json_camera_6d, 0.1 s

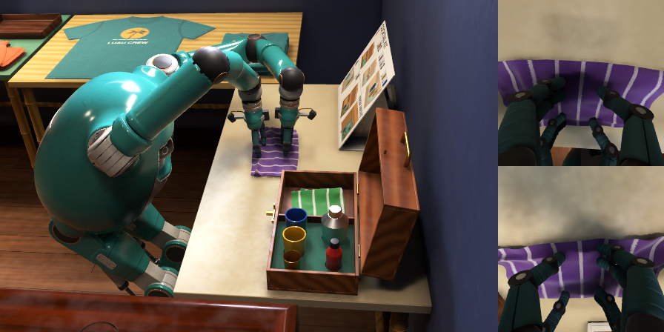R 33 -58 1839, 15 81 57, 8 -58 81, 46, tips 0 -32 146, 12 31 146, -12 31 146. L 117 -64 1823, -3 81 59, -8 58 -81, 46, tips 0 32 146, 12 -31 147, -12 -31 147. Base. Camera 1825, -6 -82 -57
{"right": {"position": [0.033, -0.058, 1.839], "rotation": [-0.986, 0.071, 0.154, 0.084, -0.581, 0.809], "gripper": 0.046, "thumb": [0.000, -0.032, 0.146], "index": [0.012, 0.031, 0.146], "middle": [-0.012, 0.031, 0.146]}, "left": {"position": [0.117, -0.064, 1.823], "rotation": [0.997, 0.069, -0.046, -0.078, 0.583, -0.809], "gripper": 0.046, "thumb": [0.000, 0.032, 0.146], "index": [0.012, -0.031, 0.147], "middle": [-0.012, -0.031, 0.147]}, "base": [0.000, 0.000, 0.000]}

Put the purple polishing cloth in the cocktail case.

{"right": {"position": [0.034, -0.056, 1.839], "rotation": [-0.986, 0.072, 0.152, 0.083, -0.576, 0.813], "gripper": 0.046, "thumb": [0.000, -0.032, 0.146], "index": [0.012, 0.031, 0.147], "middle": [-0.012, 0.031, 0.146]}, "left": {"position": [0.118, -0.063, 1.824], "rotation": [0.997, 0.069, -0.046, -0.078, 0.583, -0.809], "gripper": 0.046, "thumb": [0.000, 0.033, 0.146], "index": [0.012, -0.031, 0.147], "middle": [-0.012, -0.031, 0.147]}, "base": [0.000, 0.000, 0.000]}
